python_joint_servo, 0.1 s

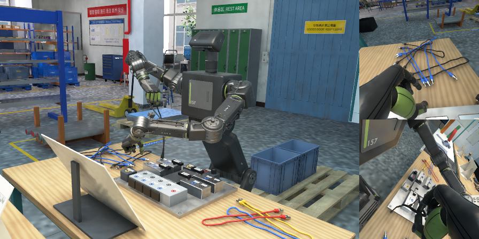R joints -38 119 55 131 136 -53 -37, 298 -141 299, -1 0 -100, 0 100 0, 0, tips 18 36 106, 19 53 108, 6 45 63, -10 43 56, -22 41 51. L joints 65 14 -69 68 103 -71 -21, 456 -65 111, -48 -12 -87, -26 97 1, 15, tips 15 -26 124, 15 -68 125, 6 -43 74, -10 -40 66, -21 -39 60. Torso joints 452. Base. Camera 1358 1113 612, -69 -69 -23, -71 70 3
right.servo_j([-0.669, 2.076, 0.951, 2.281, 2.380, -0.933, -0.645])
right.gripper.move(0.000)
right.move_thumb(0.018, 0.036, 0.106)
right.move_index(0.019, 0.053, 0.108)
right.move_middle(0.006, 0.045, 0.063)
right.move_ring(-0.010, 0.043, 0.056)
right.move_little(-0.022, 0.041, 0.051)
left.servo_j([1.142, 0.237, -1.212, 1.189, 1.796, -1.239, -0.374])
left.gripper.move(0.015)
left.move_thumb(0.015, -0.026, 0.124)
left.move_index(0.015, -0.068, 0.125)
left.move_middle(0.006, -0.043, 0.074)
left.move_ring(-0.010, -0.040, 0.066)
left.move_little(-0.021, -0.039, 0.060)
torso.move(0.452)
base.move(0.000, 0.000, 0.000)

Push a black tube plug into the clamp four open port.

right.servo_j([-0.670, 2.075, 0.951, 2.279, 2.381, -0.934, -0.647])
right.move_thumb(0.018, 0.043, 0.103)
right.move_index(0.020, 0.046, 0.104)
right.move_middle(0.006, 0.044, 0.063)
right.move_little(-0.021, 0.041, 0.051)
left.servo_j([1.137, 0.235, -1.217, 1.198, 1.791, -1.242, -0.378])
left.gripper.move(0.014)
left.move_middle(0.006, -0.043, 0.073)
left.move_little(-0.021, -0.039, 0.059)
